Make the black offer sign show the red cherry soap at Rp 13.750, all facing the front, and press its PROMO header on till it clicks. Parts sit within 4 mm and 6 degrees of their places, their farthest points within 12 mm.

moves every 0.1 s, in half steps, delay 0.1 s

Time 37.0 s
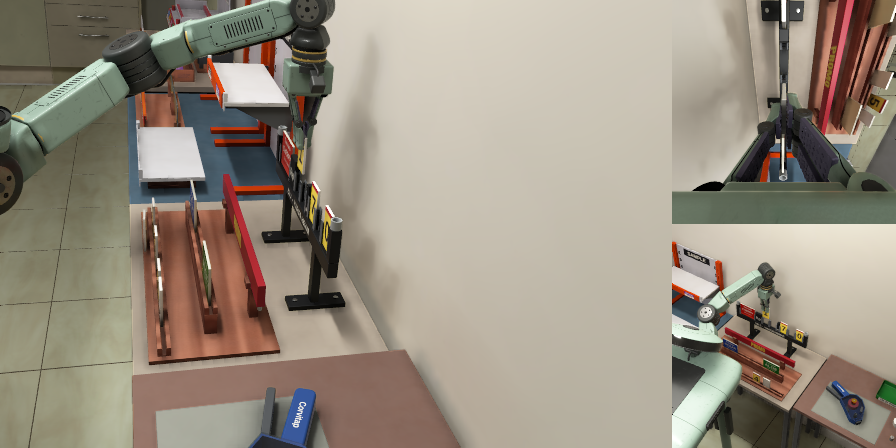C527 R494617563501600500404501472004e411591574

R500544503
R500544500
R500540500
R500530500
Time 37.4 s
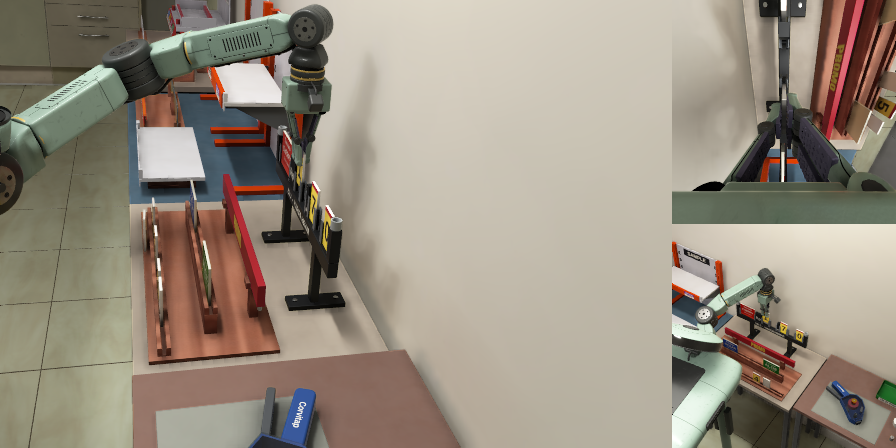C527 R494625563500600500404501472004e409595577

R500520500
hold
R500502500
hold
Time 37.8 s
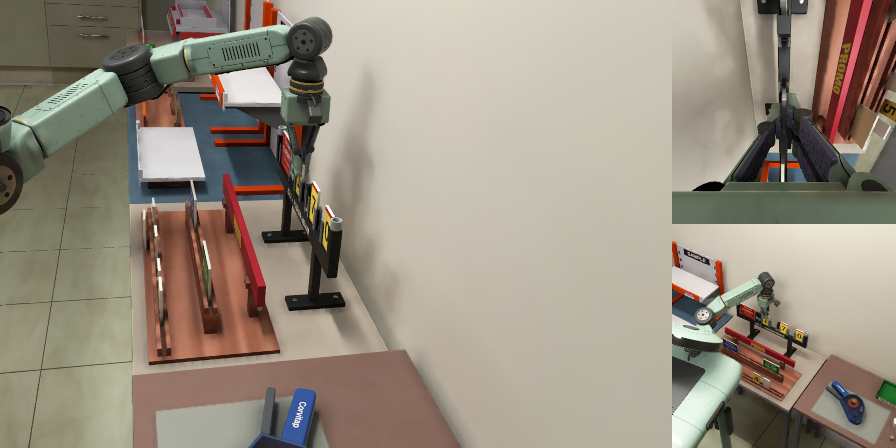C527 R494630563501600501404501472004e409597579

hold
R500502500500500500518
hold
R500500500
hold
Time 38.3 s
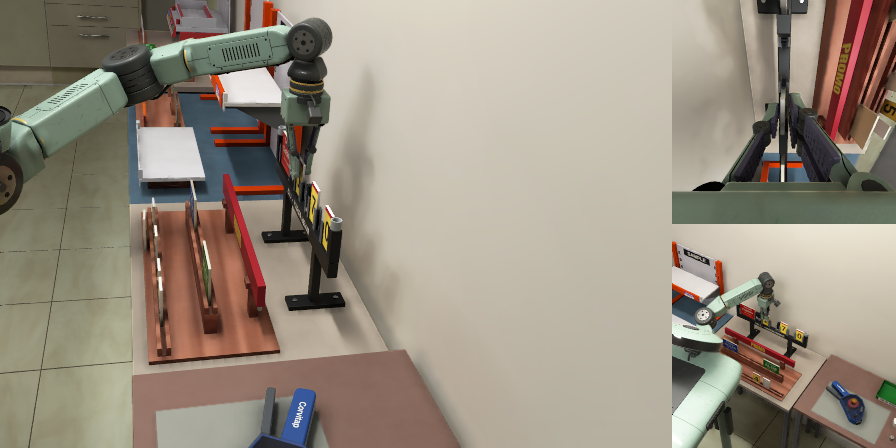C527 R494630563501600501404501472021e409597579

hold
hold
R500488500
R500466500
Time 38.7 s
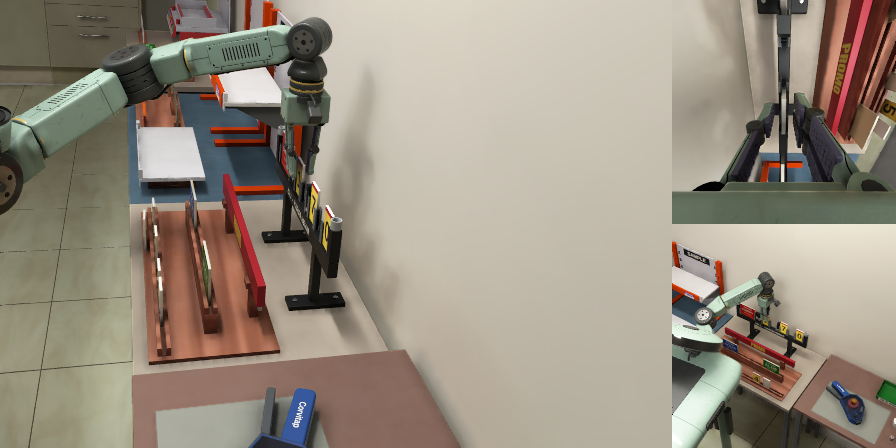C527 R494630563501600500404501472024e409597579

R496446495
R488436486
R473448465
R452472441
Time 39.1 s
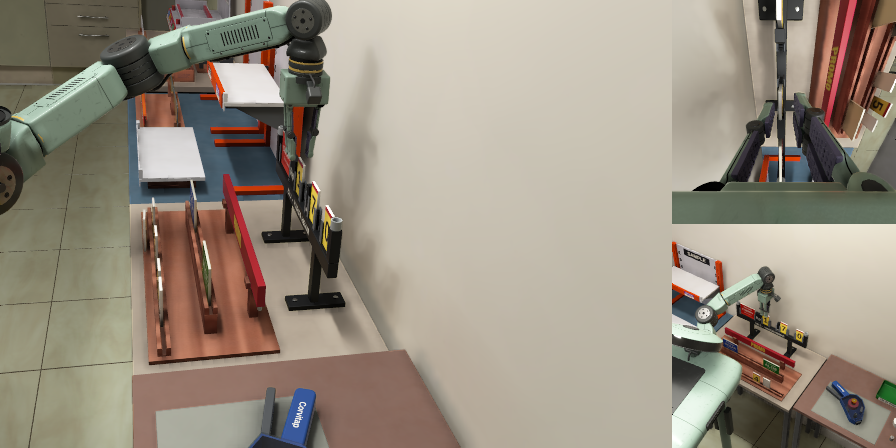C527 R492619561501600500404501472024e409592576

R438498424
R431518417
R431528417
R430534415
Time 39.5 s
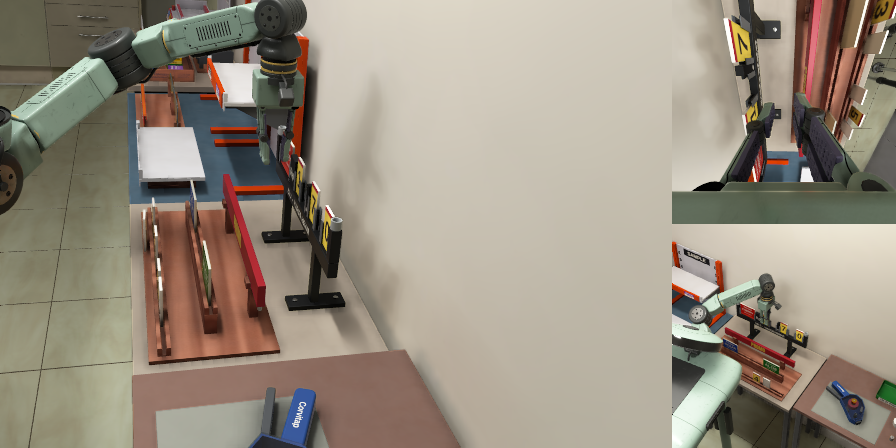C527 R480619546501600501404502472024e403590579

R431534417
R430534415497500503500
R433534415
R433534415
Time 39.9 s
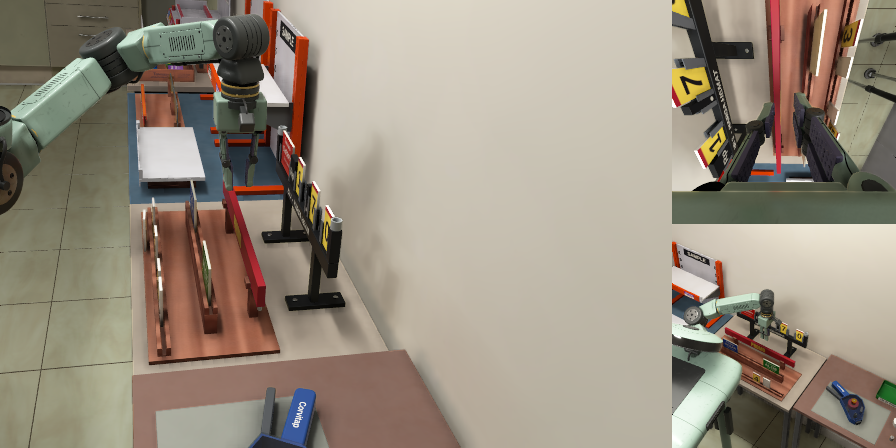C527 R465626529501600501404501472024e398591582

R433536415
R431538417
R433546418
R434554420
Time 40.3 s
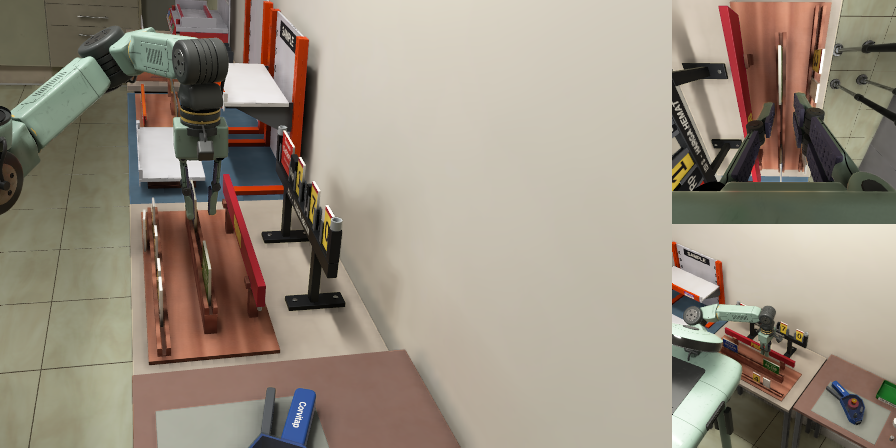C527 R450635510501600501404501472024e398591582

R443564430
R455576444
R468578459
R485566479
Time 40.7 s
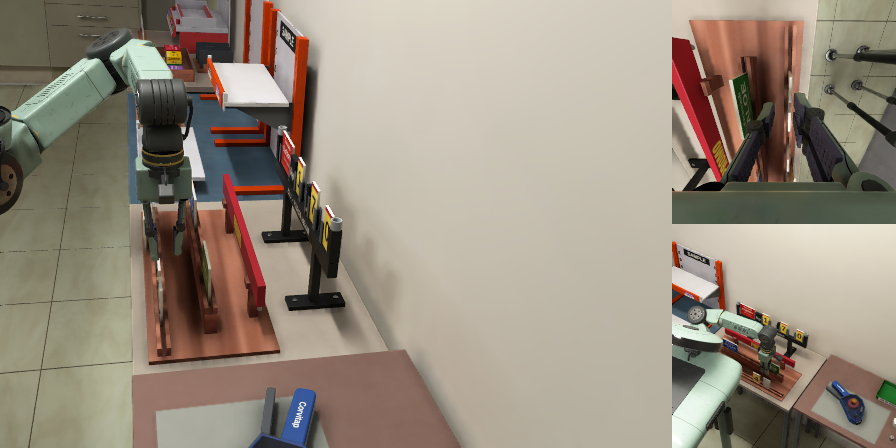C527 R441647499500600501404501472024e402591580

R494544492
hold
R500504500
hold
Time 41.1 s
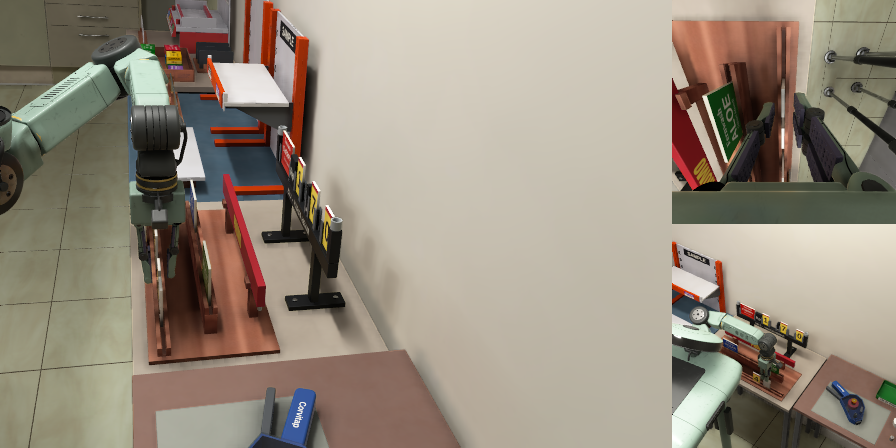C527 R440655497500600500404500472024e404594580

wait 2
R501512502
R501526502
R500538500
R500540500
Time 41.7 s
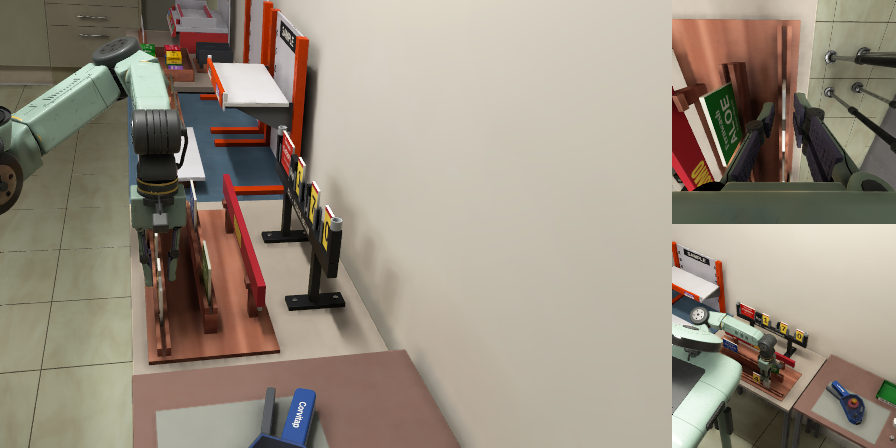C527 R440658497500600500404500472024e405596581

R500534500
R500520500500500500476
R500512500
hold
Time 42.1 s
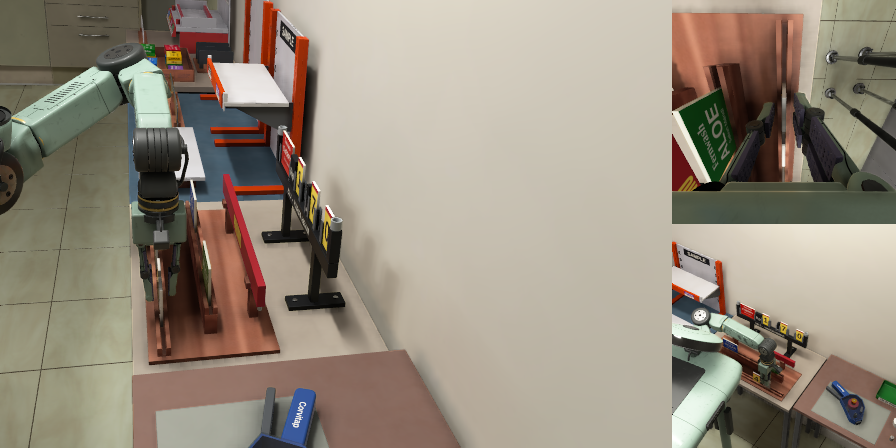C527 R440664497500600500404500472023e405597581

R500502500
hold
hold
R500482500
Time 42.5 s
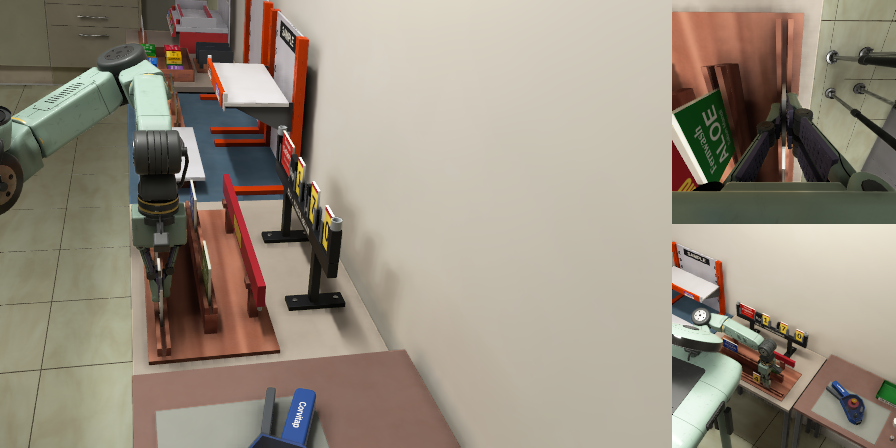C527 R440665497500600500404500472004e405598581

R500460500
R500432500
R500412500
R501398502500492500500
